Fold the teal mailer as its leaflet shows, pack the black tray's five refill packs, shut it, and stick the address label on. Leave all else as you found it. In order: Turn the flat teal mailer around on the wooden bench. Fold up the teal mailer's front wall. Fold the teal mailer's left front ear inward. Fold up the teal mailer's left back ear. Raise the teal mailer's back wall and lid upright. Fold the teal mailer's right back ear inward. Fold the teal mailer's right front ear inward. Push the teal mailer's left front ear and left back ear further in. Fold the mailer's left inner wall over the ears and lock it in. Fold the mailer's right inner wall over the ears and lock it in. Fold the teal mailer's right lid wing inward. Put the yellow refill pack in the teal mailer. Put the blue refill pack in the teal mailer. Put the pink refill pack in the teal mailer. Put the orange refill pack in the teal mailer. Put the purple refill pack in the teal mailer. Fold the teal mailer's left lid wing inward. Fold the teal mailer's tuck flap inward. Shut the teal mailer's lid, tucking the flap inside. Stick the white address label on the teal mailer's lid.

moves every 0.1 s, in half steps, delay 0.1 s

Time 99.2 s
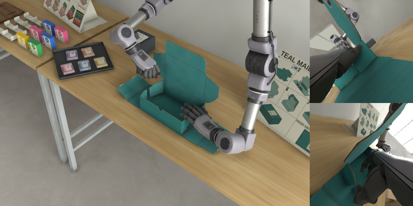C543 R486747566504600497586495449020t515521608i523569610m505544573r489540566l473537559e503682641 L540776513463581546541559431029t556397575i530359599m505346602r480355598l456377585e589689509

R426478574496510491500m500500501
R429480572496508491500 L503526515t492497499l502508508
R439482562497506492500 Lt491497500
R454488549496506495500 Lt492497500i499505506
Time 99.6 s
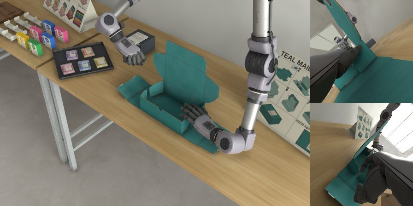C543 R471742580510599493582488444018t515523608i523569610m505544574r489540566l473537559e486672655 L539777513463580546541559431029t556396574i530359599m505346602r480355598l456379586e589689509

R477494529498504497500 Lt490497500i499505505
R494498512 Li499504505
hold
Lt490497500
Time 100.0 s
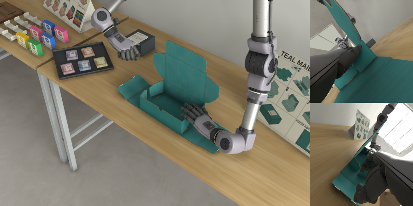C543 R468741583512599492581486443018t515523608i523569610m505544574r489540566l473537559e483669658 L540777513463580546541559431030t556396574i530356596m505346602r480355598l456379586e589689509

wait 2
R500502507
R500502510 Lt489497500i499507508
hold
Lt489497501i499508509
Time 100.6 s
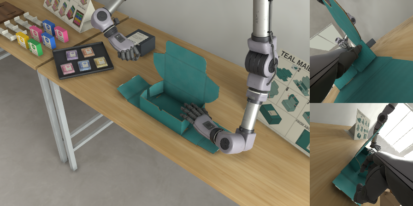C543 R468741584512599492581486443018t515523608i523569610m505544574r489540566l473537559e483669658 L540777513463580546541559431030t556396574i530356596m505346602r480355598l456379586e589689509

Ll502507507
hold
Rt503502501i500503501 Ll502507507
Rt522514504i502519507m500501514r500499505l500500501 Ll501506507
Rt542533497i504546505m500525543r500506530l500499512
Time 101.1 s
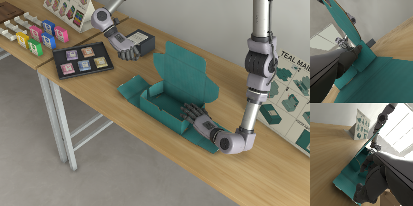C543 R468741584512599492581486443018t523527610i523575613m505543578r489540567l473537559e483669658 L540777513463581547541559431030t556397575i530357597m505346602r480355598l456379586e589689509

Rt544550483i506556494m500576545r497544553l496521539 Lt488496499
Rt524559468i505550480m500605509r493589535l487564538 Li499507508l502507508
Rt496550469i503525485m500580482r492592501l483580511
Rt487529481i501509492l488557489
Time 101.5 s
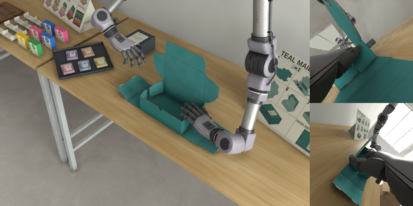C543 R468741584512599492581486443035t568592582i530639601m505644611r482622615l462596603e483669658 L540776513463580546541559431030t556396574i530356596m505346602r480355598l456377584e589689509

Ri501504496m500509492r498518487l495522487
Rt495504498m500503497r499506493l498507493 Li499509509
R511496512500496500500r499505494l499505495
R530492528501486502500i500501499l499504496 Ll502508509
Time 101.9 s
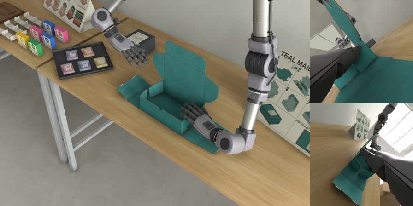C543 R469740585512599492582486445029t556604575i530643597m505653602r480644598l456621586e483669658 L540777513463581546541559430028t556396574i530359599m505346602r480355598l455377584e589689509

R544492540503478500500
R550496541502474499500t501500500 Li499506506
R530498528500480500500t500500499 Ll502509510
R488500504501496502500t501500500
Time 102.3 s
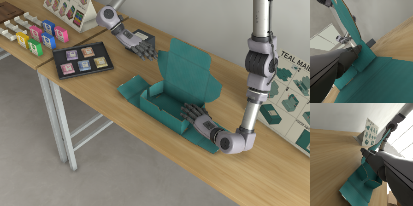C543 R477740591512599494590487457029t557603574i530643598m505653602r480645597l456622585e486666662 L540776513463580546541559431028t556396574i530359599m505346602r480355598l455377584e589689509

R451502481504508505500t499500500
R432506465507518510500
R438510466512520516500
R456516478515514524500t498501500 Li499505506
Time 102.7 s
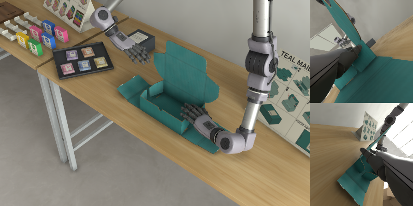C543 R463742584502600500585498447030t556603574i530643597m505653602r480645597l456622585e481670657 L539776513462580546541559430028t556396574i530359599m505346602r480355598l455377584e589689509

R475520486517510527500 Lt488497501l502510510
R483520487518510529500 Li499505506
R485522489520508527500 Li499504505
R485528489520508527500
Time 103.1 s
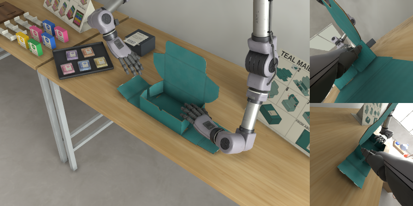C543 R458747581482597515579524443029t555604574i530643597m505653602r480645597l456622585e483674652 L540776513463580546541559431030t555397575i530357597m505346602r480355598l456379586e589689509

R491542487515508524500 Li499504505
R504564485508506514500 Ll502507507
R518566484504504505500 Lt488496499
R535542480501504502500
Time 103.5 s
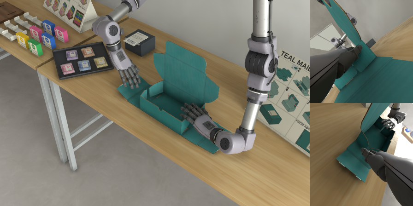C543 R460759576473594522573534441029t555604574i530643597m505653602r480645597l456622585e492681642 L540777513463581546541559431031t556396575i530355595m505346602r480355598l456379586e589689509

R543518474500506500500 Ll502508508
R547506473500508500500
R544502475500508500500
R537498480500506500500
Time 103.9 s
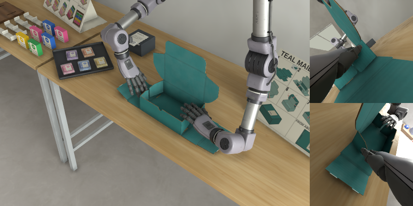C543 R468760571474594523570535438028t555604574i530643597m505652603r480645597l456622585e502684636 L539777513463581546541559430030t556396574i530355595m505346602r480355598l456379586e589689509

R516490498 Li499507508
R480478530500498500500
R449470559499494498500m500503497 Li499507508l502507508
R435472577495494494500m500501499 Li499508508
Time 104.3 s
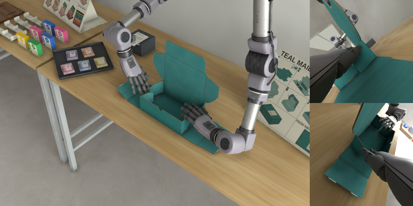C543 R464755577475594521571533438030t555604574i530643597m505654601r480645597l456622585e498681642 L540777513463581546541559431030t555396574i530356596m505346602r480355598l456378585e589689509

R437484583491496487500 Ll502507508
R439502587485496479500m500499501 Ll502507508
R444518586479498475500 Li499506507
R449524582478500474500 Li499506507
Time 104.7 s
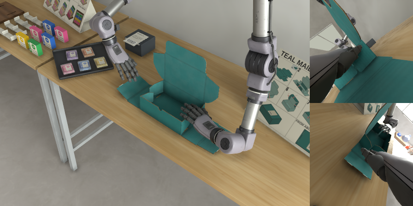C543 R453756591488599511576516437029t555604574i530643597m505653602r480645597l456622585e480671655 L540777513462580546541559431029t555396574i530358598m505346602r480355598l455377584e589689509

R452532580479500475500 Li499506506l502507508
R453548574482500479500 Li499505506
R465558558487500485500 Ll502508509
R482558530492500493500
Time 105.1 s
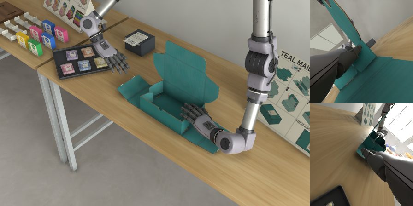C543 R443767606505600496577493436029t555604574i530643597m505653602r480645597l456622585e473671651 L540776513462580546541559431030t555396574i530356596m505346602r480355598l455377584e589689509

R493550515 Li499506507l502509509
Li499506507
R501506504 Ll502508508
hold
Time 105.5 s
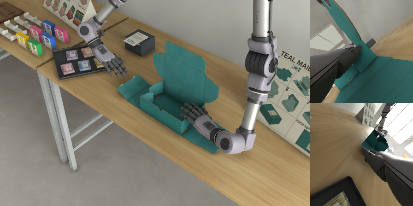C543 R442772607505600495577493436029t555604574i530643597m505653602r480645597l456622585e472675646 L540777513463580546541559431030t555396574i530356596m505346602r480355598l456379586e589689509

Ll502507508
R504486499503500500500
R515460484504498502500 Ll502507508
R528446467506494508500
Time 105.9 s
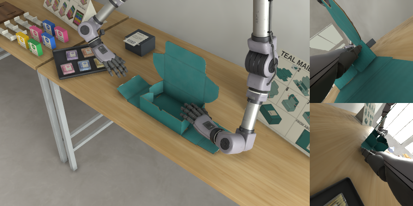C543 R445766604504600498578496437029t555604574i530643597m505653602r480645597l456622585e474673649 L540777513463580546541559431030t555396574i530356596m505346602r480355598l456377585e589689509

R539454454513488518500
R543464444518484524500 Li499507507
R542472442517482527500
R540476443516482525500 Li499507507l502509509
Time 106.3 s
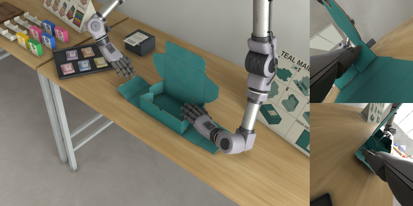C543 R453759591484598509583518448029t555604574i530643597m505653602r480645597l456622585e480672653 L540777513462580546541559431029t555396574i530358598m505346602r480355598l456377585e589689509

R542478442516482525500 Lt489496500i499506507
R545490447514484522500 Li499507507
R553514454509488513500 Li499506506l502508508
R560526456505490506500 Lt487496500
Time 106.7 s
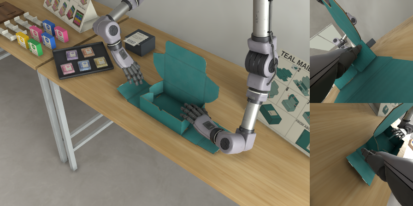C543 R462758581470594515585534459029t555604574i530643597m505653602r480645597l456622585e493680644 L540777513463580546541559431028t556396574i530359599m505346602r480355598l456379586e589689509

R556518461 Li499505506
R550506471 Lt487496501l502507508
R550504473
R528498487 Lt486496501i499505506
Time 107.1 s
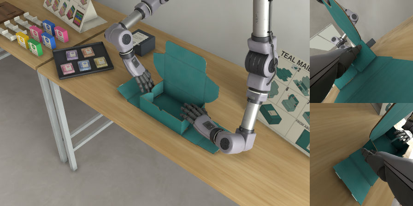C543 R473760572468594515585535461029t555604574i530643597m505653602r480645597l456622585e506684636 L540777513463580546541559431029t555396574i530358598m505346602r480355598l456378585e589689509

R480486520502502499500 Lt490497500i499504505
R438478551500506497500 Lt485496500
R420480566495510494500 Lt491497500
R424490573492512486500
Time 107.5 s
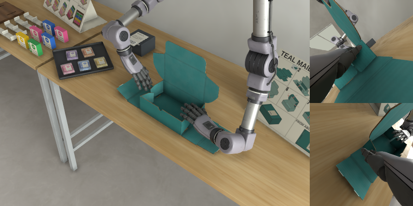C543 R464757579471595515584532457029t555604574i530643597m505653602r480645597l456622585e495680644 L540777513463581546541559431030t555396575i530356596m505346602r480355598l456378585e589689509

R435506577486514478500 Lt490497500i499506507l502509509
R446518575483516473500 Lt492498500
R448522575483518473500 Li499507507
R449528572482518476500 Ll502508508
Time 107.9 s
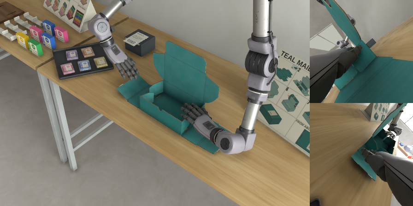C543 R451760594491599506582510444029t555604574i530643597m505653602r480645597l456622585e479672653 L540777513463580546541559431030t556397575i530357597m505346602r480355598l456379586e589689509

R449538572483516477500 Lt491497500l502508508
R457548559487512482500 Li499506506
R471556538493506490500 Li499506506
R487550519 Li499505506
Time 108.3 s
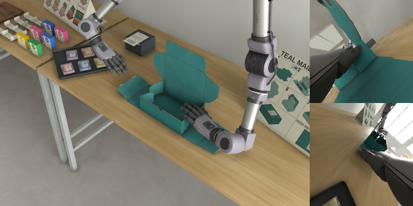C543 R442769606505600496577493436029t555604574i530643597m505653602r480645597l456622585e472674647 L539777513463580546541559431029t556396575i530360599m505346602r480355598l456379586e589689509

R499526508502500499500 Lt491497499
hold
Li499504505
R502500503 Lt490497500i499504505l502507508
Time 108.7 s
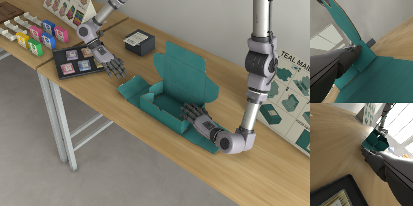C543 R442773607506600496577493436029t555604574i530643597m505653602r480645597l456622585e471675645 L539777513463581546541559430029t556396574i530357597m505346602r480355598l456379586e589689509

Li499504505l502507508
Ll502507508
Lt489497501
R502502503
R510520497 Ll502508509
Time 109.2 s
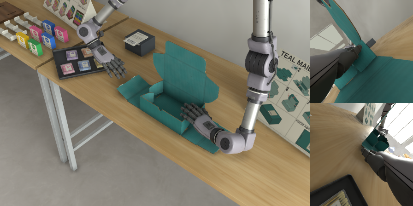C543 R442773606506600496577493436029t555604574i530643597m505653602r480645597l456622585e471675644 L540777513462580546541559431030t555396575i530355595m505346602r480355598l456377585e589689509

R519538486 Lt490497500
R533534474498498501500 Li499506508
R538516467 Ll502507508
R547510463498500497500 Li499506507
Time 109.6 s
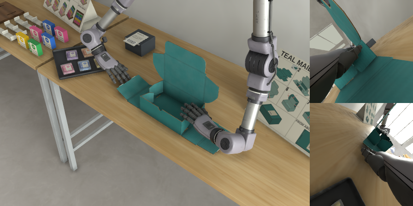C543 R449779599505600495577493437029t555604574i530643597m505653602r480645597l456622585e475679640 L539776513463580546541559431031t556396575i531354594m505346602r480355598l456377585e589689509

R556510454494500492500 Li499508509l502507508
R561506451492500489500
R557496453492500489500 Lt489496499i499509510
R549480462496500495500 Li499508509
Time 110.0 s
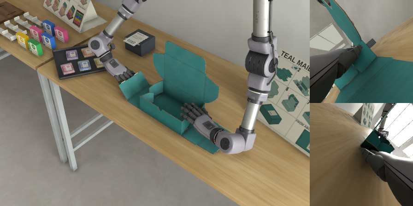C543 R461780589512599490577484438028t555604574i530643597m505650605r480644598l456622585e481683636 L540776513463580546541559431031t557397574i531355594m505346602r480355598l456377585e589689509

R538468470502500503500m500504496 Li499509510
R522476486m500504495 Li499509510
Rm500503496 Lt487496500i499509509
R499496506m500503496 Li499508508
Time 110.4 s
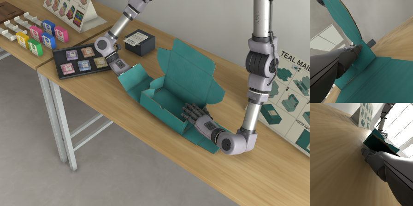C543 R466776584511599491577486437029t555604574i530643597m505652603r480644598l456622585e487682639 L540776512462580547541560431030t557396573i530356597m505346602r480355598l455377584e589689508

Lt486496501i499509508
R499500508 Li499508507
R492512516499500498500m500503497 L495528524i499508507
R481524524498500497500 L492528523i499505504l502508507
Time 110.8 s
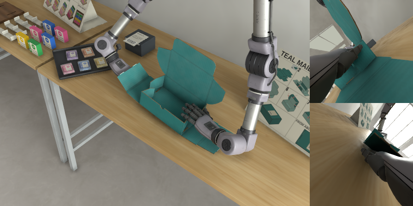C543 R465778585512599490576485437030t555604574i530643597m505655601r480645597l456622585e486682638 L540776512462580547541560431030t557397574i530357598m505346602r480355598l456377585e589689508

R471522531498500497500m500502497 L492528523i499504503
R467510536500500500500m500500499 L492528523i499504502l502508507
R464504542504500505500m500498501 L494528522i499504503
R459502542506500508500m500500499 L494526522i499503501
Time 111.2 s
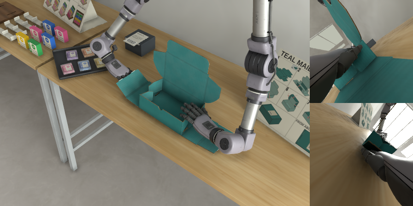C543 R458780592511599491577486437028t555604574i530643597m505651605r480644598l456622585e480682636 L539777514463580547541559431029t555396574i530358597m505346602r480355598l456380586e588689509

R456498542505500506500m500501499 L495524516l502505506
R453494547506500505500m500500499 L496522515t488497500i500500499l502505506
R449492552506500505500m500503496 L496522515t489497500i499502503l502505506
R451490551504500505500m500502497 L496520515t491498500i499503504
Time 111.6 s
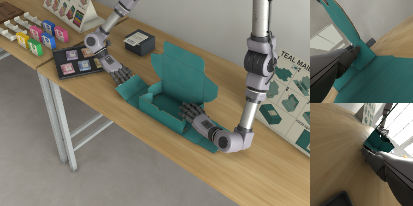C543 R449779600507600495577491437028t555604574i530643597m505652604r480645597l456622585e474679639 L538777515462581545541559430028t550394575i530356594m505346602r480355598l456377583e588689510

R461480541502500503500 L495520514t493498500i499504505
R473468527 L493520515i499504506l502507508
R486474515 Lt495498500i499504506l502507508
Lt494498500
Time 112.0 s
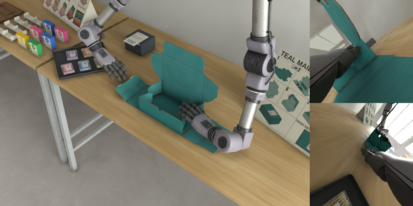C543 R442774606506600495577493437029t555604574i530643597m505654602r480645597l456622585e471676643 L537777515462580546541559431029t551395575i531355593m505346602r480355598l456377584e588689510

R499500506 Lt498499500i499506508l502507509
hold
Li499508509l503509511
L498522514t498499499i499506508l503511512
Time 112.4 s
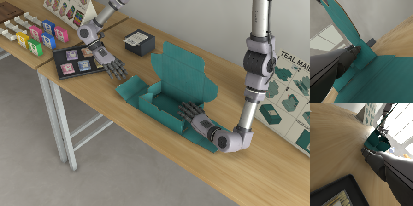C543 R442774606506600495577493437029t555604574i530643597m505654602r480645597l456622585e471676643 L537777515461580546541559430029t552395575i530356595m505346602r480355598l455376583e588689510

R500496503 Lt499500499i499506507l503510511
R497474492501498502500 L498526514496498491500t496499500i499507508l503510511
R499448478502494503500 L497528512492498493500t499500500i499509510l503510511
R511442465507490510500 L495530511491500494500i499507509l503511511
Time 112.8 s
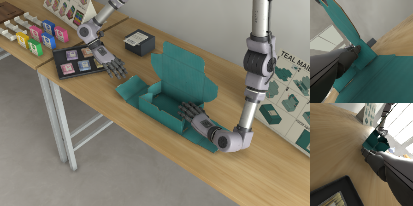C543 R442769603504600496578494438029t555604574i530643597m505654602r480645597l456622585e472674647 L537777515459580545540560430029t553395574i530355595m505346602r480355598l456377585e588689510

R525448452512486516500 L495532511491500494500t498499500i499507509l503509510
R534460445514484522500 L497534510490498493500t499500500i499509511l503509510
R538472447515484524500 L497536510490498493500i498510513l503510509
R539476449516484525500 Lt500500501i498512514l503513512
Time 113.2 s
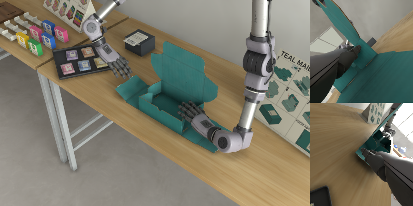C543 R450759590486599508585516450029t555604574i530643597m505654602r480645597l456622585e478674650 L536777515456579544537560429032t553395574i531350588m505346602r480355598l456380587e587689510

R537478448516484525500 Lt501500501i498513516l503512510
R542488449514484522500 L498534511490498490500i498515517l502508507
R549502449510486517500 Li498517518l502507506
R554512455507490510500 Lt498500500i497518519l502505506
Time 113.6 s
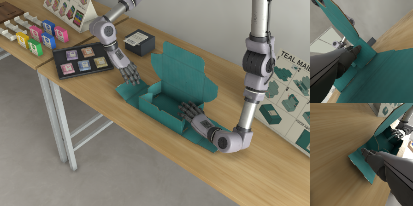C543 R460758579469594514586534461029t555604574i530643597m505654602r480645597l456622585e490681643 L536777515457579543538560429030t553395575i531354592m505346602r480355598l456381588e587690510

R552518467502494503500 Lt501500500i497518519l502505506
R549514472500496500500 Lt502501500i497519519
R545506474 Ll502507507
R534498482m500501499 Li497519519
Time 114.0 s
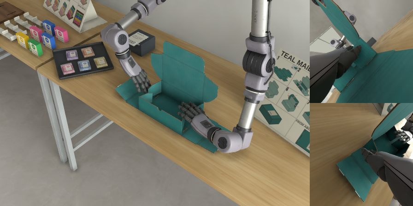C543 R468760573467594514586535464027t555604574i530643597m505648607r480645597l456622585e502684635 L536777515457579544538560429030t554396574i531355593m505346602r480355598l456379586e587689510

R518496491m500504496 Li497520520
R483488515500504500500m500506494 Ll502505506
R450478537499508498500m500509491
R428480558494510492500m500508491 Li498517518
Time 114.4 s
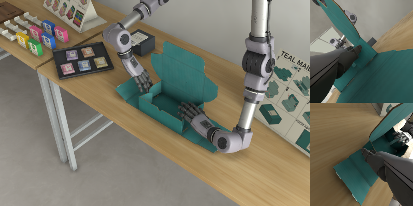C543 R463757576469594514586534461028t555604574i530643597m505652604r480645597l456622585e498683639 L535777514457579544538560430031t556397574i531355595m505346602r480355598l456378586e587690510

R425494570491512484500m500503496 Li497518518l502506507
R434508573489514478500m500501499 Lt499499500l502506507
R444516569485516476500m500499501 Li497520520l502506507
R450520567485516476500 Li497520520l502507508
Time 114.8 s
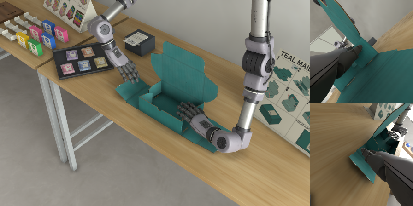C543 R450759590487599507585515449029t555604574i530643597m505653602r480645597l456622585e481675650 L535777514457579544538560430031t557396574i531354594m505346602r480355598l456377584e587690510

R450522567484516475500 Ll502507508
R451532565485516476500 Lt499500500i497521521
R453544561487514479500 Li497523522l502507507
R467552546493510488500 Lt498499500l502507507
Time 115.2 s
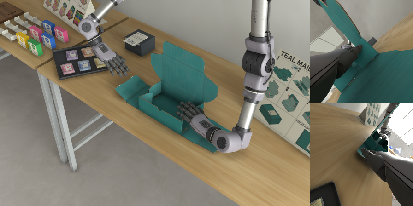C543 R441765601503600497580496440029t555604574i530643597m505653602r480645597l456622585e472673648 L535777515457579544539560430032t557397574i531354594m505346602r480355598l456378586e587690510

R483552525498504497500 Li497523521l502506506
R497536512 Lt497499500l502505505
R499512506 Lt498499500l502505505
Lt497499500
